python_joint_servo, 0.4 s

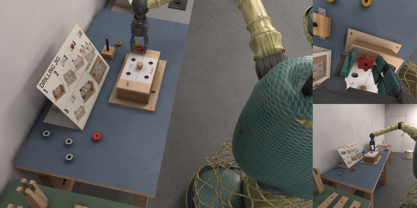R joints 145 65 25 106 -66 -71 121, 656 -488 131, -2 12 -99, -99 12 3, 54. Torso joints 590. Base. Camera 560 636 1115, -2 -61 -79, -99 -7 7
arm.servo_j([2.537, 1.140, 0.434, 1.853, -1.159, -1.241, 2.112])
arm.gripper.move(0.054)
torso.move(0.590)
base.move(0.000, 0.000, 0.000)

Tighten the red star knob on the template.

arm.servo_j([2.445, 1.117, 0.528, 1.806, -1.144, -1.355, 1.291])
